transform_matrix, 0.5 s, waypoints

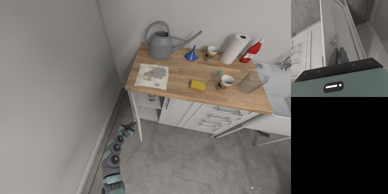R 611 100 733, 70 -33 -63, 43 90 0, 12. Base. Head 0 58. Camera 289 0 1665, 53 0 -85, 0 -100 0
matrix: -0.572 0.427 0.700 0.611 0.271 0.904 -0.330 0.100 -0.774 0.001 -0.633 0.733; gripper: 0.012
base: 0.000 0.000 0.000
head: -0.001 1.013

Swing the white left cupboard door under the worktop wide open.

matrix: -0.601 0.429 0.674 0.620 0.288 0.903 -0.318 0.213 -0.746 0.003 -0.666 0.730; gripper: 0.000
base: 0.000 0.000 0.001
